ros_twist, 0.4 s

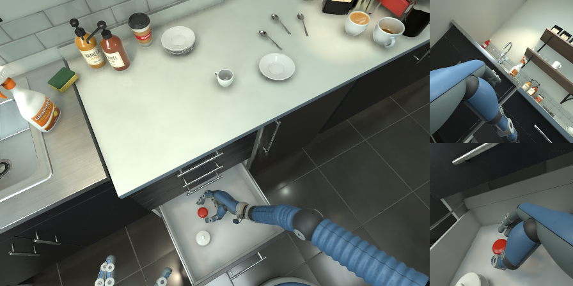R 790 -51 261, 25 73 -64, 95 -31 1, 80, tips 26 22 198, 42 128 200, 11 128 200, -18 64 106. L 682 273 813, 64 -76 -9, -75 -61 -24, 154, tips 26 17 196, 37 -167 198, 7 -168 200, -22 -169 194. Camera 517 62 1714, 35 -27 -90, -64 -77 -2

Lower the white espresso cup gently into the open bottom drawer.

right_twist: {linear: {x: -0.123, y: 0.023, z: 0.178}, angular: {x: 0.00, y: 0.00, z: 0.00}}
right_gripper: {position: 0.081}
right_thumb: {thumb_x: 0.000, thumb_y: 0.000, thumb_z: 0.000}
right_index: {index_x: 0.000, index_y: 0.000, index_z: 0.000}
right_middle: {middle_x: 0.000, middle_y: 0.000, middle_z: 0.000}
right_ring: {ring_x: 0.000, ring_y: 0.000, ring_z: 0.000}
left_twist: {linear: {x: 0.000, y: 0.000, z: 0.000}, angular: {x: 0.00, y: 0.00, z: 0.00}}
left_gripper: {position: 0.154}
left_thumb: {thumb_x: 0.000, thumb_y: 0.000, thumb_z: 0.000}
left_index: {index_x: 0.000, index_y: 0.000, index_z: 0.000}
left_middle: {middle_x: 0.000, middle_y: 0.000, middle_z: 0.000}
left_ring: {ring_x: 0.000, ring_y: 0.000, ring_z: 0.000}
